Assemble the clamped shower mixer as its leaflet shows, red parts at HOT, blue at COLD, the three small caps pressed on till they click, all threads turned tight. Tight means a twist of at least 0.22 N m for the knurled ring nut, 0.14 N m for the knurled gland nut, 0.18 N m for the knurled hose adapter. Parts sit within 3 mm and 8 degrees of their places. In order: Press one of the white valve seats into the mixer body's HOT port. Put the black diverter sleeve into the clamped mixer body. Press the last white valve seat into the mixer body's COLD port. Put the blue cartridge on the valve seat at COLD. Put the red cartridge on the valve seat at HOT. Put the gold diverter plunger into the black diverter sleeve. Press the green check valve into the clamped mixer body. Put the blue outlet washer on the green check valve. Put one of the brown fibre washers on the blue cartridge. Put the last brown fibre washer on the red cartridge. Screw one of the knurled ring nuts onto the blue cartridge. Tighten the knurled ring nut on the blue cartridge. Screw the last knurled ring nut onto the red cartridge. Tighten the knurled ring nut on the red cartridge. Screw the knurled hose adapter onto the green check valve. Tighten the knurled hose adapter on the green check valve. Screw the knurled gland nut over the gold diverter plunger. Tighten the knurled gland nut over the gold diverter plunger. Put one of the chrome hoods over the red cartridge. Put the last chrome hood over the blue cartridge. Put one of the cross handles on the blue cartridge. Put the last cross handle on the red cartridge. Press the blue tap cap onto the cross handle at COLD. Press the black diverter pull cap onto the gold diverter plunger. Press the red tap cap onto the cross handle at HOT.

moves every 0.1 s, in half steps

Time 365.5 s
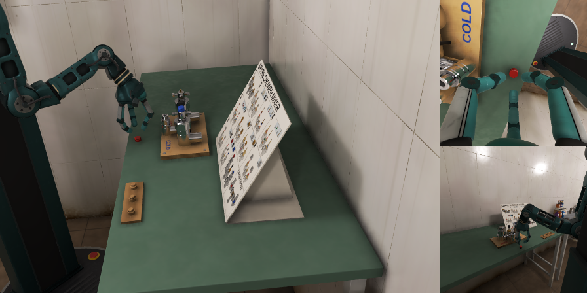C530 R426661563500600500401500517034t500475652i522513652m478513652e357618527

R500514500
R500528500500502500500
R500536500
R498538501
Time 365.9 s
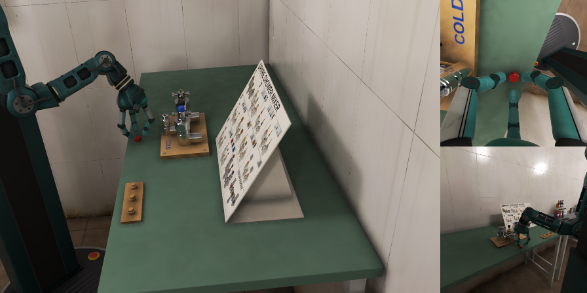C530 R426667563500600500402500517034t500475652i522513652m478513652e357618527

R498532501
R500520500
R500510500
hold
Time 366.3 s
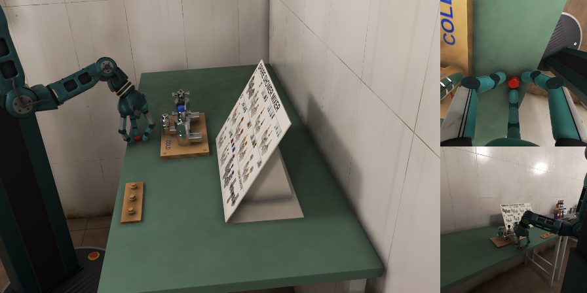C530 R426671563500600500402500517034t500475652i522513652m478513652e356618526

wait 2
Rt500505500i496498500m504498500
hold
Rt500505500i496498500m504498500
Rt500505500i496498500m504497500
